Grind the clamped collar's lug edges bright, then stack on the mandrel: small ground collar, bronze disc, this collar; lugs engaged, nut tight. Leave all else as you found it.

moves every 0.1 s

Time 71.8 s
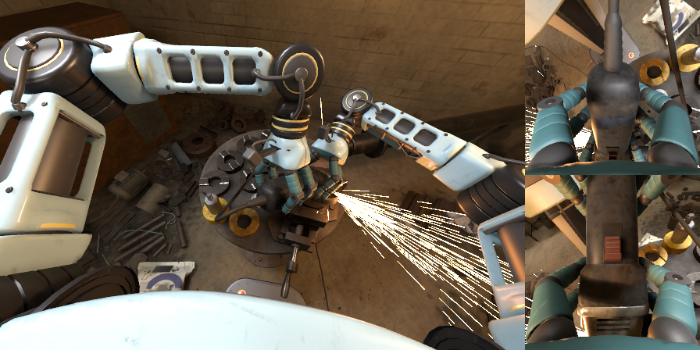C555 R533591310450556434432523570055t519465630i519536631m481541631r481459631e603560282 L513578295496593463432524570048t519533631i519468631m481466631r481535631e439528309 E509554

R500501497i502459485m502455487r502542488
R499501497i502459485m502455487r502542488 L496497497
Ri502459485m502455487r502542488
R499501497i502459485m502455487r502542488 L496497498
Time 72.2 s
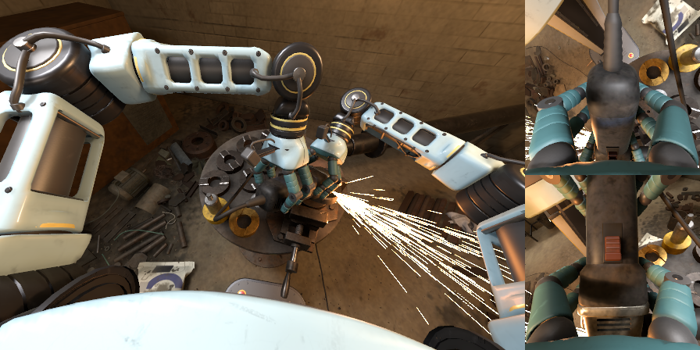C555 R532591310450556434432523570055t519465630i519536631m481541631r481459631e602560282 L513578296496593463433524570048t519533631i519468631m481466631r481535631e439528309 E509554

Ri502459485m502455487r502542488
R500501497i502459485m502455487r502542488 L497497497
R499501497i502459485m502455487r502542488 L496497497
Ri502459485m502455487r502542488
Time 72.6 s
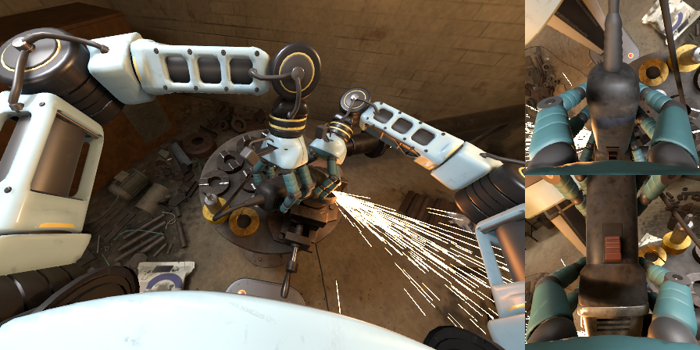C555 R531591310450556434432523570055t519465630i519536631m481541631r481459631e602560282 L512578296496593463433524570048t519533631i519468631m481466631r481535631e438528309 E509554

R499501497i502459485m502455487r502542488 L496497497
Ri502459485m502455487r502542488 L496497497
R500501497i502459485m502455487r502542488
R500501497i502459485m502455487r502542488
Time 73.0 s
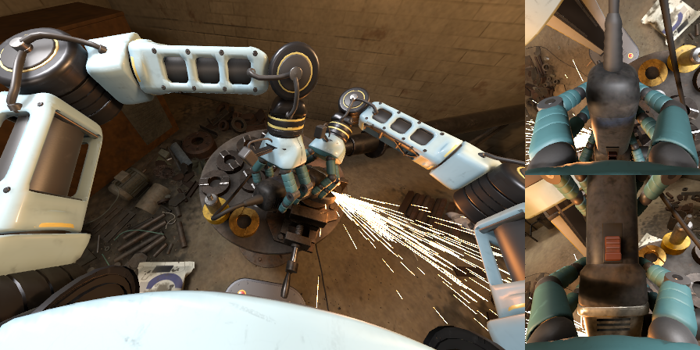C555 R531591310450556434432523570055t519465630i519536631m481541631r481459631e602560283 L511578296496593463433524570048t519533631i519468631m481466631r481535631e438528309 E509554

R500501497i502459485m502455487r502542488 L496497497
R499501497i502459485m502455487r502542488 L496497498
Ri502459485m502455487r502542488
R499501497i502459485m502455487r502542488 L496497498
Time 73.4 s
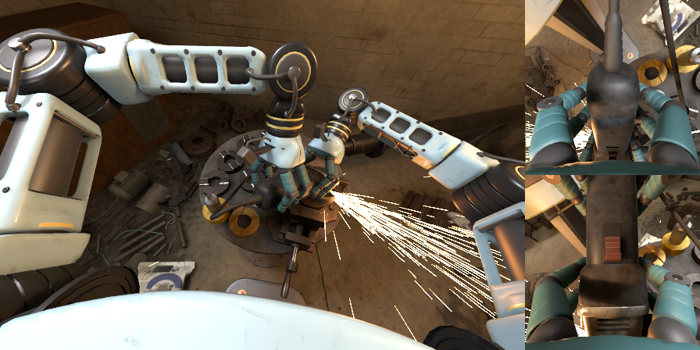C555 R530591311450556434432523570055t519465630i519536631m481541631r481459631e601560283 L511578296496593463433524570048t519533631i519468631m481466631r481535631e437528308 E509554

Ri502459485m502455487r502542488
R499501497i502459485m502455487r502542488 L496497497
Ri502459485m502455487r502542488
R499501497i502459485m502455487r502542488 L496497497
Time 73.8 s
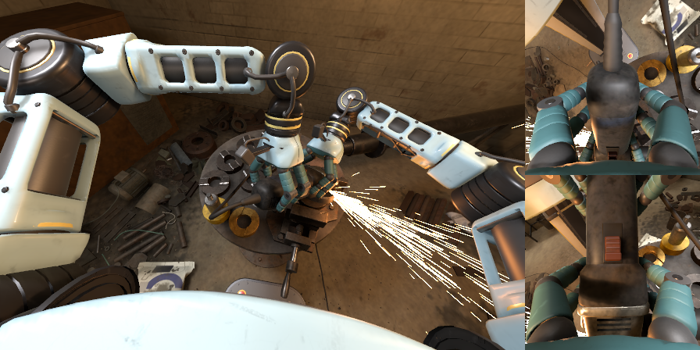C555 R530591311450556434432523570055t519465630i519536631m481541631r481459631e601560283 L510578296496593463433524570048t519533631i519468631m481466631r481535631e436528308 E509554

Ri502459485m502455487r502542488
R500501497i502459485m502455487r502542488 L497497497
R500501497i502459485m502455487r502542488 L497497497
R500501497i502459485m502455487r502542488 L496497497
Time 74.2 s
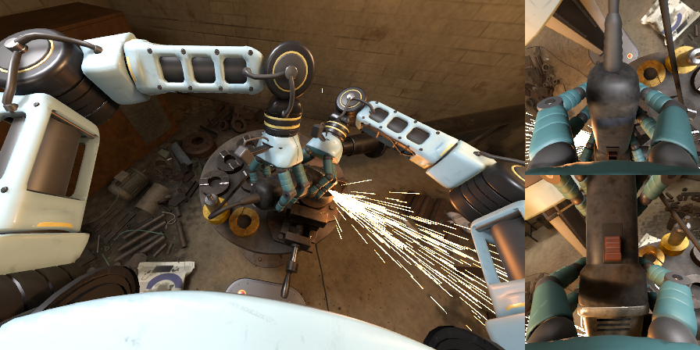C555 R529591311450556434432522570055t519465630i519536631m481541631r481459631e600560283 L510578296496593463432524570048t519533631i519468631m481466631r481535631e436528308 E509554

R499501497i502459485m502455487r502542488
Ri502459485m502455487r502542488 L496497497
Ri502459485m502455487r502542488
R500501497i502459485m502455487r502542488 L497497497
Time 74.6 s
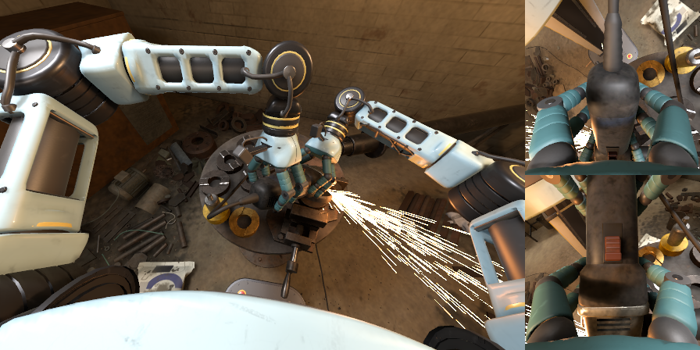C555 R529591311450556434432522570055t519465630i519536631m481541631r481459631e600560284 L509578296496593463432524570048t519533631i519468631m481466631r481535631e436528308 E509554

R500500497i502459485m502455487r502542488 L497496498
R501498498i502459485m502455487r502542488 L497494499
R501496500i502459485m502455487r502542488 L498492500
R503493502i502459485m502455487r502542488 L500491502
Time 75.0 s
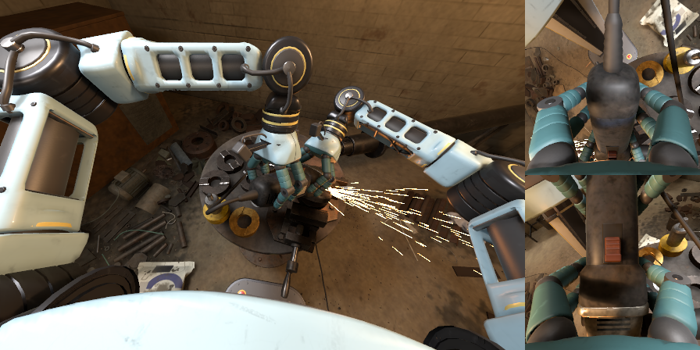C554 R528591312450556434432523570055t519465630i519536631m481541631r481459631e600560284 L509577297495593463433524570048t519532631i519468631m481466631r481535631e436528308 E509554

R504491504i502459485m502455487r502543488 L500489503
R504489505i502459485m502455487r502543488 L500488503
R503490504i502459485m502455487r502543488 L499490501
Ri502459485m502455487r502543488
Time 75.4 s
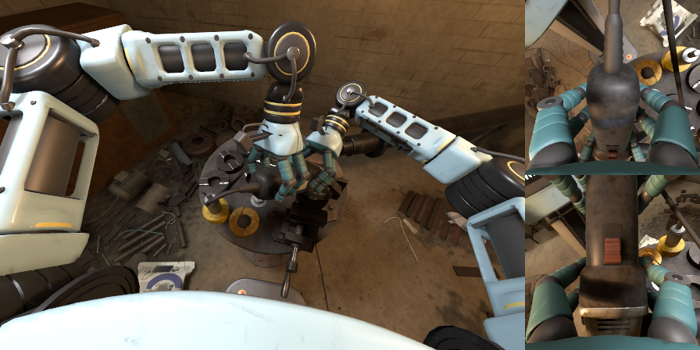C555 R529588313450555433433523570055t519465630i519536631m481541631r481459631e598560285 L510574299495592462433525570048t519532631i519468631m481466631r481535631e437527308 E509554

Ri502459485m502455487r502543488
Ri502459485m502455487r502543488 L498497497
Ri502459485m502455487r502543488
Ri502459485m502455487r502543488
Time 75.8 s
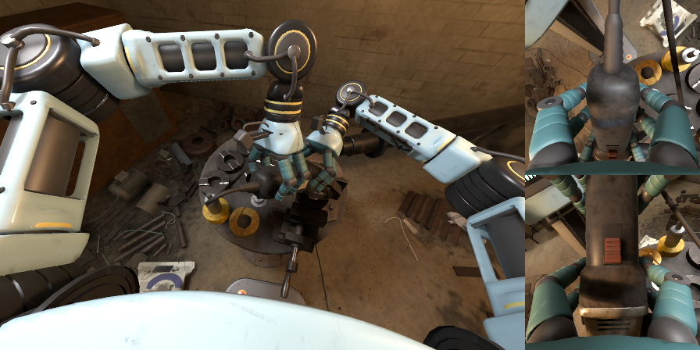C555 R529588313450555433433523570055t519465630i519536631m481541631r481459631e598559285 L510574300495592462433525570048t519532631i519468631m481466631r481535631e437527308 E509554

Ri502459485m502455487r502543488
Ri502459485m502455487r502543488 Lt499473492i501541482m501542483r501458484
Ri502459485m502455487r502543488 Li501541482m501542483r501458484
Ri502459485m502455487r502543488 Lt500473492i501541482m501542483r501458484
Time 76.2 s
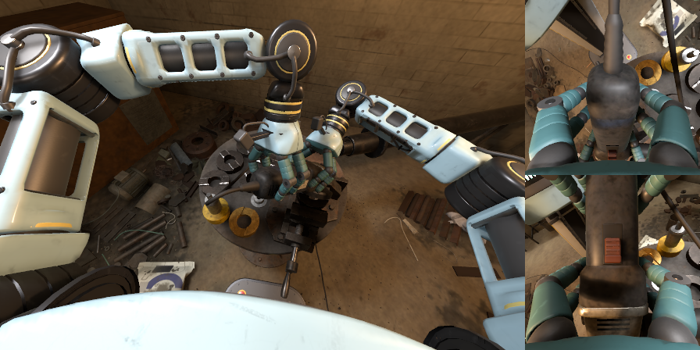C555 R529588313450555433433523570055t519465630i519536631m481541631r481459631e598559285 L510574300495592462433525570048t518533631i519468631m481466631r481535631e437527308 E509554

R502493500i502459485m502455487r502543488 L498494497i501541482m501542483r501458484
R503484502i502459485m502455487r502543488 L499485499i501541482m501542483r501458484
R503477503500501500500i502459485m502455487r502543488 L499478501500502500500i501541482m501542483r501458484
R504477503501503499500i502459485m502455487r502543488 L498478502501504500500
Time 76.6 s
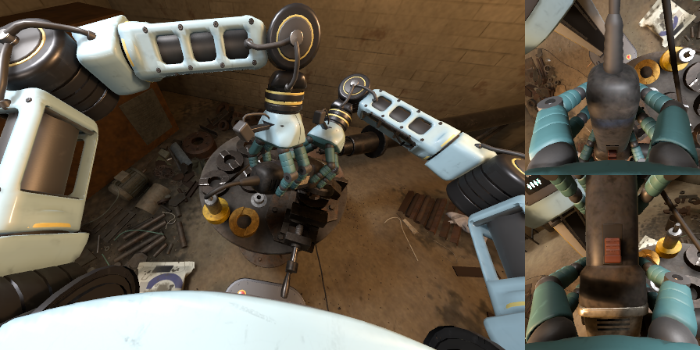C555 R529584314449555434433523571055t519465630i519536631m481541631r481459631e598558285 L510570300494593462433524570048t518533631i519468631m481466631r481535631e437525308 E509554

R504481503502506499500i502459485m502455487r502543488e506491497 L496484503502507499500
R504485503503510498500i502459485m502455487r502543488e511491494 L494489506503511498500
R504489503504514498500i502459485m502455487r502543488e517492489 L492493509504515498500
R504492503506518497500i502459485m502455487r502543488e522495484 L491497512505518497500
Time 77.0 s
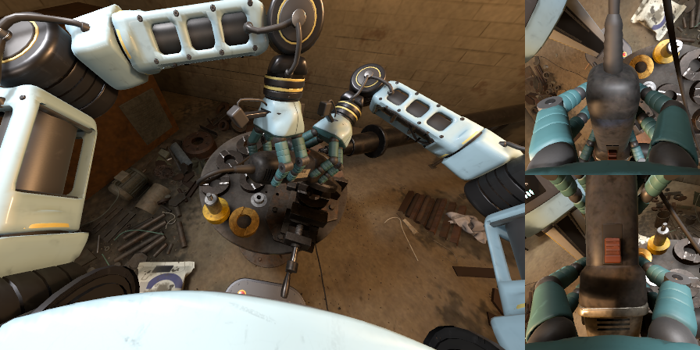C555 R530580315443559443443521580055t519465630i519536631m481541631r481459631e602555283 L508567304492594467443523579048t518532631i519468631m481466631r481535631e438524307 E509554

R504494503506520497500i502459485m502455487r502543488e524495481 L491500513506520497500
R505495502506520497500i502459485m502455487r502543488e523494481 L492502514507520497500
R505496502506519497500i502459485m502455487r502543488e521495481 L493502514507520497500
R505496503506519497500i502459485m502455487r502543488e519494482 L494502515506520497500
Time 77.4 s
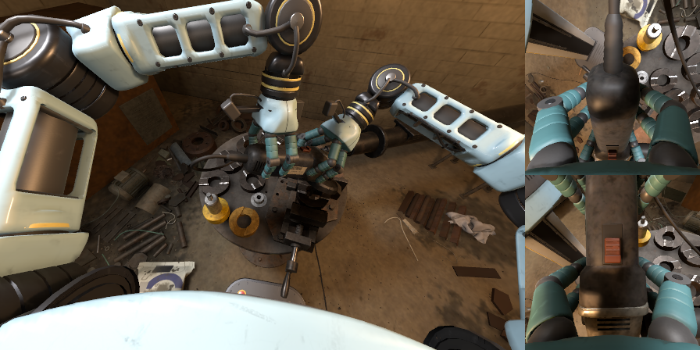C554 R530580317434565462464517592055t519465630i519536631m481541631r481459631e610554277 L506568310489597477464518592048t518532631i519468631m481466631r481535631e438525308 E509554

R505496503506519497500i502459485m502455487r502543488e518496481 L495502516506520497500
R505496503506520497500i502459485m502455487r502543488e517495481 L496502518506521497500
R506496504506521496500i502459485m502455487r502543488e518494478 L498502520507522497500
R506496504506522496500i502459485m502455487r502543488e517493478 L499502521506522496500
